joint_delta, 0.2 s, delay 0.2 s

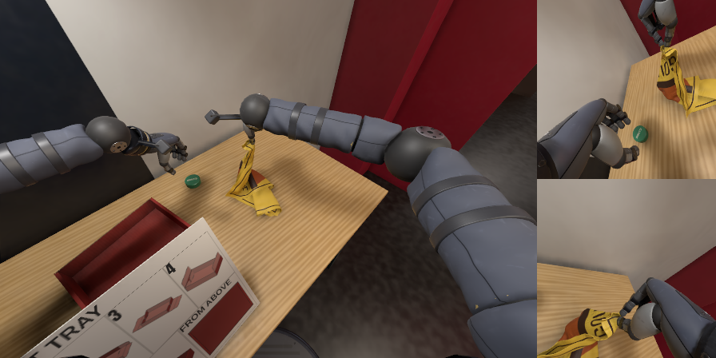R joints 83 8 -87 75 40 -70 70, 674 51 1016, 17 2 -98, 98 8 17, 0, tips 15 33 124, 17 48 125, 6 46 63, -10 43 55, -22 42 50. L joints 85 63 -93 105 63 -48 36, 584 273 987, 6 -2 -100, -96 27 -6, 40, tips 15 -19 124, 21 -74 125, 4 -75 125, -12 -75 121, -27 -77 109. Torso joints 731. Base. Head 0 49. Camera 129 -1 1440, 66 0 -75, 0 -100 0

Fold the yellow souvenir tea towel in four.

R473538483438504600449500t501516494i503483492m500500500r501500500l501499501 L486443500487462468566501t500500500i501500500m500500500r500501500l500500500 B500500500 E500501
